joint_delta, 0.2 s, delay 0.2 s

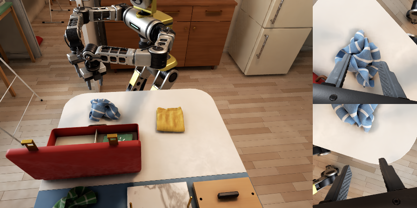R joints 97 3 -91 68 102 -83 -26, 488 71 169, -1 19 -98, 100 0 -1, 49. L joints 103 46 -98 91 107 -84 -46, 488 200 169, -1 -19 -98, -100 0 1, 50. Torso joints 348. Base. Camera 762 1051 841, -46 -57 -68, -80 60 3

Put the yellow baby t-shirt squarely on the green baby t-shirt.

R500499500500500500500500 B504500523
